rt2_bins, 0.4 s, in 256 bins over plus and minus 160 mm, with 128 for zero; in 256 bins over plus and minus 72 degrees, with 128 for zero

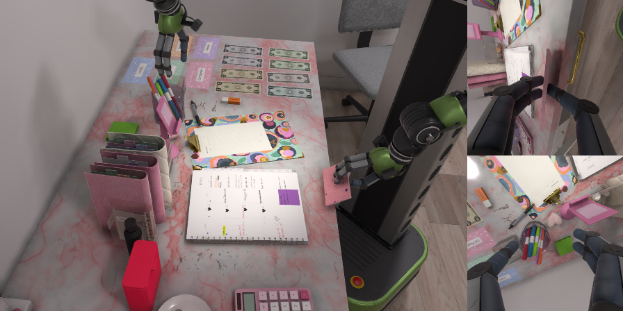R 468 -444 212, 8 11 -99, 88 46 13, 86, tips 0 -51 146, 12 52 147, -12 52 147. L 297 31 42, 55 -56 -62, -43 44 -79, 1, tips 0 9 143, 12 -10 146, -12 -9 146. Camera 975 368 773, -49 -54 -69, -76 65 4

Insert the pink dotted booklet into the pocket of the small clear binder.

0 155 172 140 131 123 156 80 128 129 128 128 128 128 128 128 128 133 127 170 129 126 127 255 128 128 128 128 128 128 128 128 128
